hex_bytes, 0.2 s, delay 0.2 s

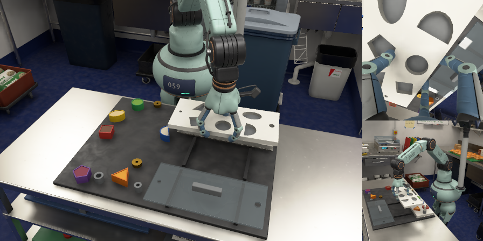R 112 579 711, 2 100 7, -31 7 -95, 85, tips 0 -68 145, 36 23 147, -32 26 146. Base. Camera 711, 0 61 79, 100 0 0

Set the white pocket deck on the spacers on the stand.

7DF64C8137F580281F81E800800800800800800800800800800800800
